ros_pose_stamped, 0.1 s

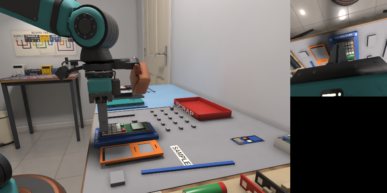R 492 -137 44, 0 -1 -100, -11 99 -1, 5. Camera 547 -539 211, 12 96 -24, 99 -13 -2
pose: {position: {x: 0.4917, y: -0.1373, z: 0.0438}, orientation: {x: -0.054, y: 0.999, z: -0.003, w: 0.001}}
gripper: {position: 0.0049}

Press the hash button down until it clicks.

pose: {position: {x: 0.4920, y: -0.1368, z: 0.0426}, orientation: {x: -0.054, y: 0.999, z: -0.003, w: 0.001}}
gripper: {position: 0.0074}
